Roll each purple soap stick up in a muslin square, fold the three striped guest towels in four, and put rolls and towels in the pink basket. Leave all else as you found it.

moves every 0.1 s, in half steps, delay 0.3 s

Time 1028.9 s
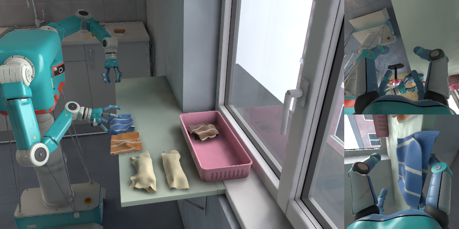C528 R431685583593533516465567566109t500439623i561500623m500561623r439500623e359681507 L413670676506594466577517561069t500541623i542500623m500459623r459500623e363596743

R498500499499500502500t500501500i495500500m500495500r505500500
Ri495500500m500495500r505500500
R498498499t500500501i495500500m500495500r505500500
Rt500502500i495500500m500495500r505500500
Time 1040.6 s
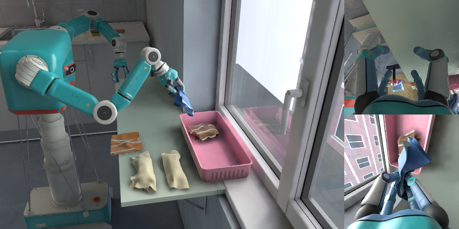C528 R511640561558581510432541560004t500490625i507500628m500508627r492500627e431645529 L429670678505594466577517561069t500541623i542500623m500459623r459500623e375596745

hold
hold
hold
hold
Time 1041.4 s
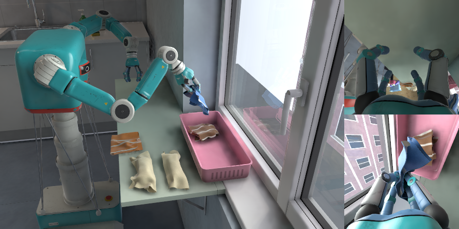C528 R526640563558581510432541560004t500490625i507500628m500508627r492500627e448645531 L443670680505594466577517561069t500541623i542500623m500459623r459500623e392596747

hold
hold
R505500498
R517506497
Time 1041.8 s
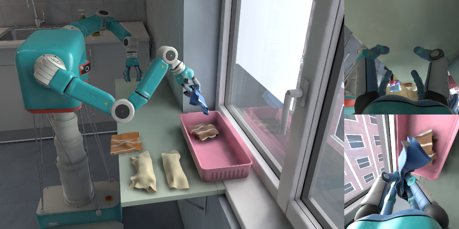C528 R526639563558581510432541560004t500490625i507500628m500508627r492500627e448645531 L443670680505594466577517561069t500541623i542500623m500459623r459500623e392596747

R527510495
R531512495500498500500
R534514495
R534516495
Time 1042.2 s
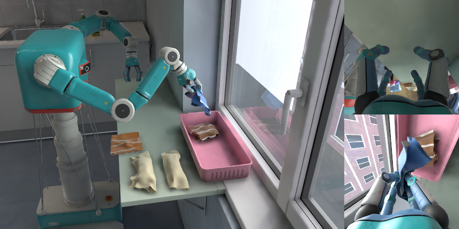C528 R529641562558581510432541560004t500490625i507500628m500508627r492500627e449644531 L443670680505594466577517561069t500541623i542500623m500459623r459500623e392596747

R529518496501498498500
R521522497
R517528497
R514532498
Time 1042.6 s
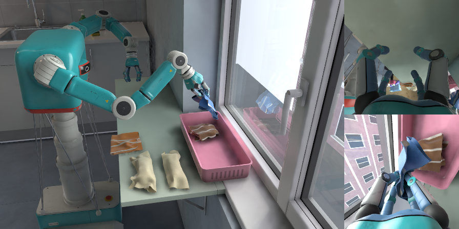C528 R537645561558581511431541559004t500490625i507500628m500508627r492500627e450641532 L443670680506594466577517561069t500541623i542500623m500459623r459500623e392596747

R510534498
R505534498
R504526500
R503518499
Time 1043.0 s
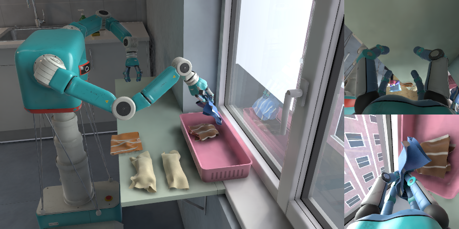C528 R540653561558581511431541559004t500490625i507500628m500508627r492500627e449643532 L443670680506594466577517561069t500541623i542500623m500459623r459500623e392596747

hold
R498500499
hold
hold
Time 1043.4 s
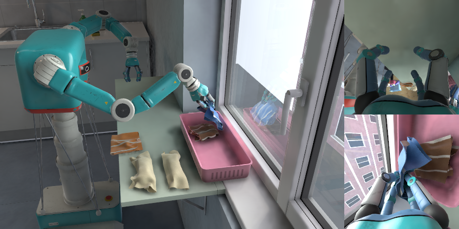C528 R541658561558581511431542559004t500490625i507500628m500508627r492500627e449644532 L443670680506594466577517561069t500541623i542500623m500459623r459500623e392596747

hold
hold
R500494500
hold
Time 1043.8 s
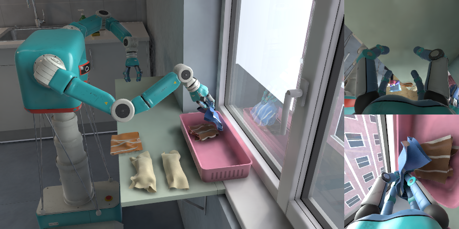C528 R541658561558581511431542559004t500490625i507500628m500508627r492500627e449645532 L443670680506594466577517561069t500541623i542500623m500459623r459500623e392596747

hold
hold
hold
hold
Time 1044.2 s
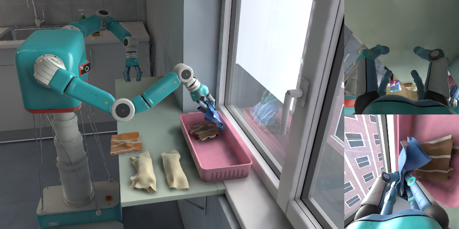C528 R541658561558581511431542559004t500490625i507500628m500508627r492500627e449644532 L443670680506594466577517561069t500541623i542500623m500459623r459500623e392596747

R498502499
R498508499
R497512501
R497516501
R497518501
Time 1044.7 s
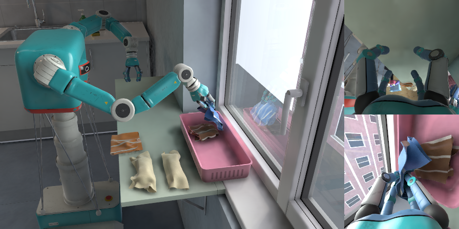C528 R541659561558581511431542559004t500490625i507500628m500508627r492500627e448645532 L443670680506594466577517561069t500541623i542500623m500459623r459500623e392596747

R497518501
R496518500
R494516499499500502500
R493514501498500504500e496510509
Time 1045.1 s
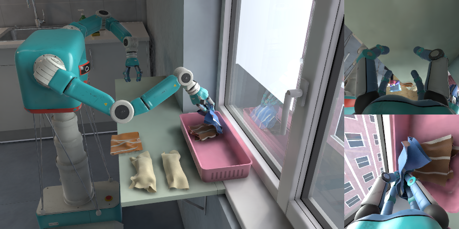C528 R541663561558581511431542559004t500490625i507500628m500508627r492500627e447647532 L443670680506594466577517561069t500541623i542500623m500459623r459500623e392596747

R493516501500500504500e496508509
R491518500499500506500
R490516497499500506500
R490516497499500506500
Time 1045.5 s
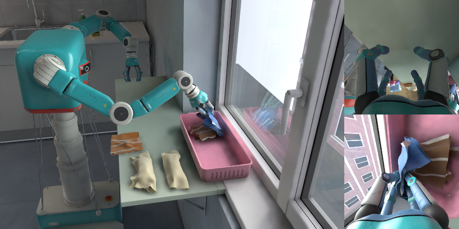C528 R540667561557582511430541559004t500490625i507500628m500508627r492500627e446649533 L443670680505594466577517561069t500541623i542500623m500459623r459500623e392597747

R490514497499500506500
R487514498499500506500
R487512498499500506500
R487510498498502508500
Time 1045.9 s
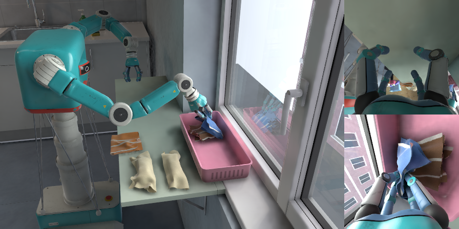C528 R538671561553584510428538559004t500490625i507500628m500508627r492500627e446649533 L443670680506594466577517561069t500541623i542500623m500459623r459500623e392596747

R486512497497502510500
R486512497497500510500
R486512497497500510500
R484512496498502508500
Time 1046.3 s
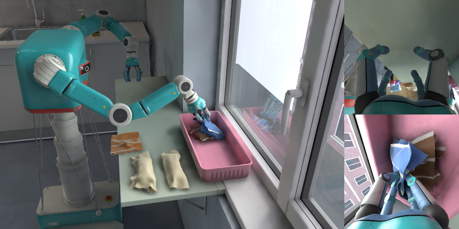C528 R536675560548587509427534559004t500490625i507500628m500508627r492500627e445650533 L443670680506594466577517561069t500541623i542500623m500459623r459500623e392596747

R485510499498502508500
R487508498498500508500
R492504498
R495500497499500502500
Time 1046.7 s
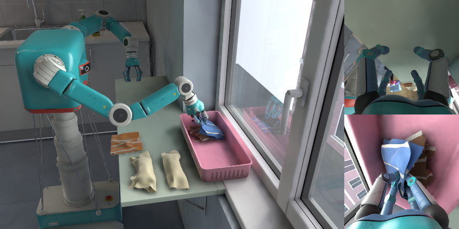C528 R532678559542591507425530559004t500490625i507500628m500508627r492500627e445651533 L443670680505594466577517561069t500541623i542500623m500459623r459500623e392596747

hold
hold
hold
R497496501501500503500t500530477i454500459m500459460r545500460
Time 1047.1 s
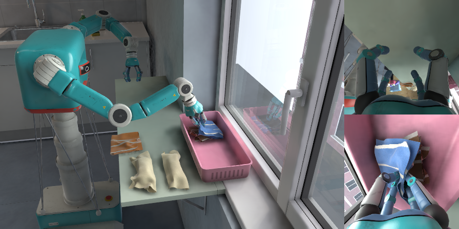C528 R531680559539592506424528559004t500490625i507500628m500508627r492500627e445651533 L443670680506594466577517561069t500541623i542500623m500459623r459500623e392596747

R496496500500500504500t500519485i467500474m500471474r532500475
R494496499500500504500t500495496i492500490m500499492r506500491
R494496499500500504500t500477498i524500497m500523496r474500497
R496496498498500504500t500475499i528500495m500526497r472500496
R496496498498500504500t500475500i532500495m500529498r470500496
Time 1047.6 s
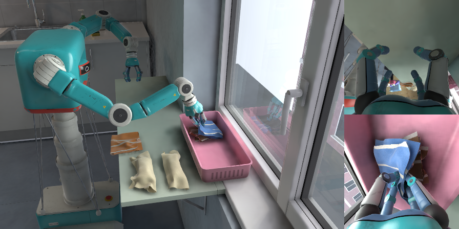C528 R530680559537593506423526559005t500490624i508500628m500509626r492500627e445650533 L443670680506594466577517561069t500541623i542500623m500459623r459500623e392596747

R496496500500500504500t500490500i517500498m500515500r485500498
R494496499500500504500t500498500i505500500m500505500r496500500
R494496499498500504500t500502501m500499502
R496496498498500504500m500498501
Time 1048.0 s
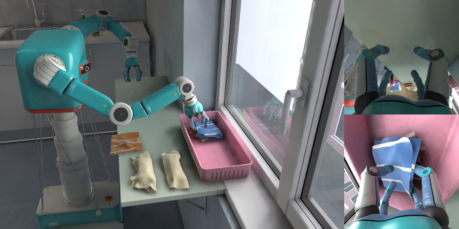C528 R530680559534594506423524558056t500464622i533500622m500534622r467500622e446649533 L443670680506594466577517561069t500541623i542500623m500459623r459500623e392596747

R496496498500500504500
R496496500500500504500t500501500
R496496500500500504500m500499500
R494496499500500504500
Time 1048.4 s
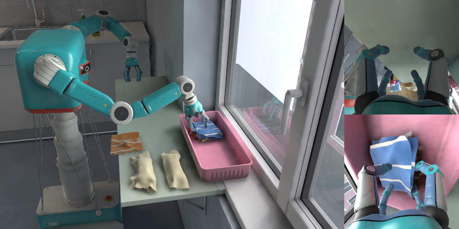C528 R529680559531595505422522558057t500465623i535500623m500535623r465500623e447648534 L443670680506594466577517561069t500541623i542500623m500459623r459500623e392596747

R494496499498500504500
R496496500497500505500
R496496500
R494496499500500504500
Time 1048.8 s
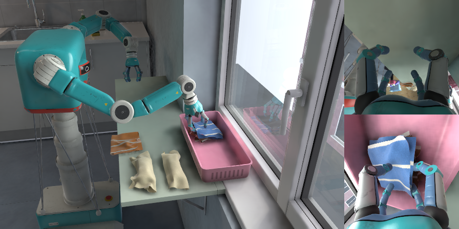C528 R528679559528596505421519558055t500466623i534500623m500535623r465500623e447647534 L443670680506594466577517561069t500541623i542500623m500459623r459500623e392596747

R495496497500502504500
R496496498500502504500
hold
hold
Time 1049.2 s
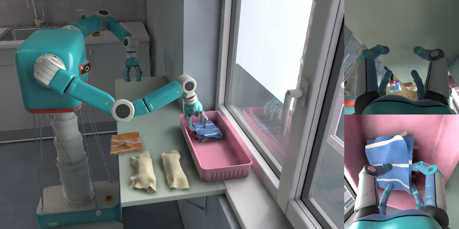C528 R527679559524597504420517558055t500466623i534500623m500534623r465500623e448646534 L443670680506594466577517561069t500541623i542500623m500459623r459500623e392596747

hold
R498492499
R496488500
R494484499499500497500
R494482499
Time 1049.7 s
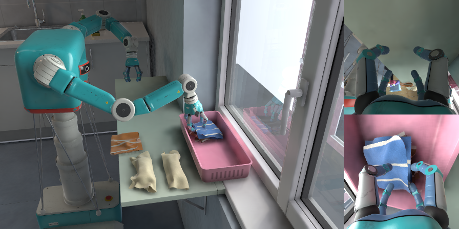C528 R527679559522597504421516559055t500466623i534500623m500534623r465500623e448645535 L443670680506594466577517561069t500541623i542500623m500459623r459500623e392596747

R495480497501500498500
R496478500502498496500
R494478499
R492476498501500498500
